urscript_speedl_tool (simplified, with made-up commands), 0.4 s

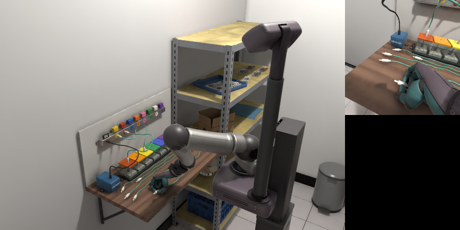R -79 998 1261, -26 88 -39, -84 0 55, 0, tips 18 36 105, 19 57 107, 6 43 65, -10 41 57, -22 41 52. Base. Camera 1854, 0 41 91, 100 0 0

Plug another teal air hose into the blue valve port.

speedl(in_tool([0.074, 0.023, -0.144, -0.18, 0.10, 0.21]), a=5)
rq_move(255)
set_thumb([-0.002, -0.020, 0.013])
set_index([-0.004, 0.019, 0.013])
set_middle([0.000, 0.004, -0.006])
set_ring([0.000, 0.002, -0.003])
set_little([-0.001, 0.003, -0.005])
set_base([0.000, 0.000, 0.000])
